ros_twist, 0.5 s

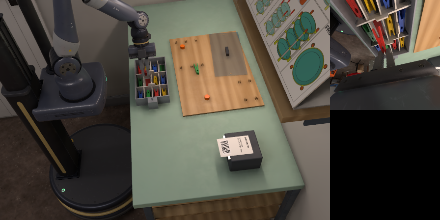R 372 -4 935, 1 -42 -91, 100 -1 2, 10. Base. Camera 458 -1029 1922, -1 63 -77, 99 -8 -8

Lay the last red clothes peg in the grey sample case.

twist: {linear: {x: 0.002, y: 0.000, z: -0.045}, angular: {x: -0.01, y: 0.02, z: 0.00}}
gripper: {position: 0.009}
cmd_vel: {linear: {x: 0.000, y: 0.000}, angular: {z: 0.000}}
